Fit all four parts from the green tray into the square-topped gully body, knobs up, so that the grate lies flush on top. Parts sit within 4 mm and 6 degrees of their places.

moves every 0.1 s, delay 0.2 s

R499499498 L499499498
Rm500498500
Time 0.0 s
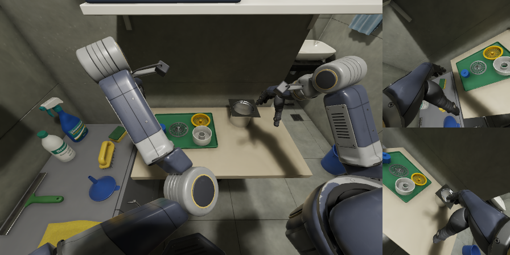C549 R569594352500600500477500597096t515488623i521606624m504606625r487607622l472604602e609594280 L457583345500600500522500403096t515512623i521394624m504394625r487393622l472396602e499581277

Ri498500500m500481499r500489501l500498501
Ri496500500m500456485r500458494l502476507 L499500499
R499499499i495500500m502445462r502437467l506446496
Rm502459456r503449447l507439468
Ri498500500m502482469r502477457l505461455
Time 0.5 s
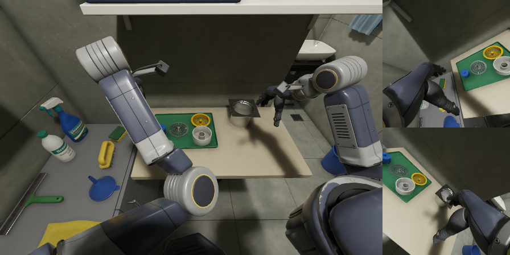C549 R569594352500600500477500597086t515488623i518605624m504572617r487577620l473589608e609594280 L457583345500600500522500403096t515512623i521394624m504394625r487393622l472396602e499581277

Rl501489465
Rm500499494r500500496l500501484
Rt500501500i500499500m500500495r500500495
R491503502t500509501i500491501l501500497 L496499489
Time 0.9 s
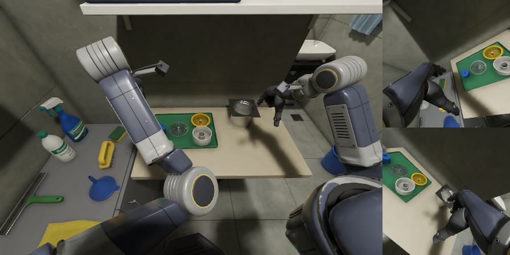C549 R569594352500600500477500597071t515488623i516605624m506543579r490540571l478538564e609594280 L457583345500600500523500403096t515512623i521394624m504394625r487393622l472396602e499581277

R479508507500499499500t500513501i500489501 L490499475
R467514511501498499500t500515501i500485501 L485499463e506503492
R459518515501497498500t500513500i500486500 L482499456e514491487
R455521516501497498500t500513500i500487500 L481499453e520479484
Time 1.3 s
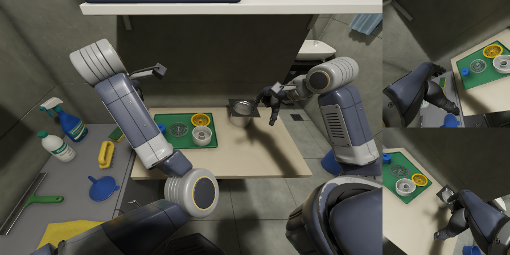C549 R565595354500600500477500597059t515496624i516597625m506544574r490540567l479539560e607594282 L455583340500600500523500403096t515512623i521394624m504394625r487393622l472396602e499583276

R455523516501497498500t500513500i500489500 L481500453e522470482
R456524516501496498500t500514499i500489499m500500499r500501498l500500499 L484500458e518468484
R458525516502496497500t500502500i500497500m501500500r500501500 L487500465e511478490
R459527515502496497500t500501500i500497500m500500501 L491500478e504491497
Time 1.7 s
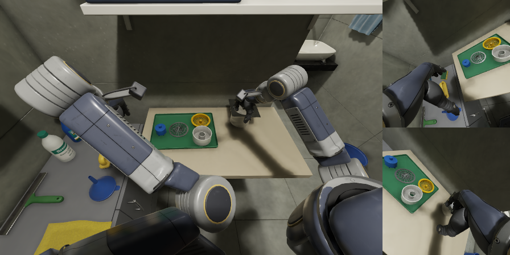C549 R545606362503600501472500596032t515514624i516579625m506544574r490540566l479539560e598597294 L447583319500600500523500403096t515512623i521394624m504394625r487393622l472396602e509572268

R459529515501496498500t501515497i501483497m500500498r500500499l500501499 L495500490
R461532514501496498500t500499500i499500500m499500500r500499500l500500501
R464535513501496498500t499497501i499505501r500500501l500500501
R469538510501497498500m500500502r500500501e481509507
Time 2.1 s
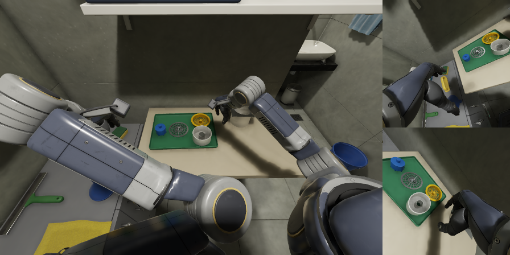C549 R527619369507600502466500594015t516525623i516567624m506544573r490540565l479539559e589600301 L445583311500600500522500403096t515512623i521394624m504394625r487393622l472396602e510569267

R476541508502498499500t500497500e485510502
R484537505
R492529502501499500500
R497518500
